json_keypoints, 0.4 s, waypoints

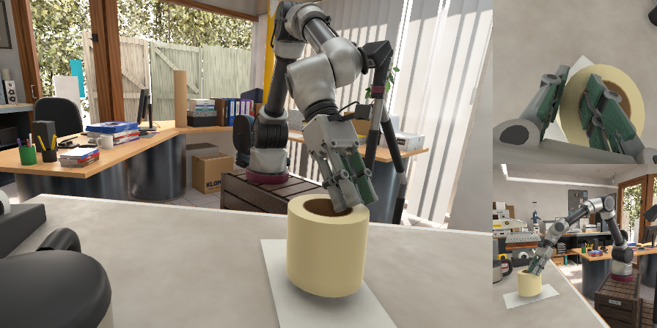R 632 515 1058, 16 62 -77, 98 -20 5, 27. Camera 1059 747 1229, -61 -74 -26, -78 63 4
{"arm": {"points": [612.8, 440.7, 1149.7, 609.1, 519.8, 1056.5, 655.5, 510.5, 1058.8]}}

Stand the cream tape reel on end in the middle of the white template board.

{"arm": {"points": [606.9, 440.8, 1132.4, 620.4, 512.8, 1036.8, 639.9, 509.0, 1038.8]}}
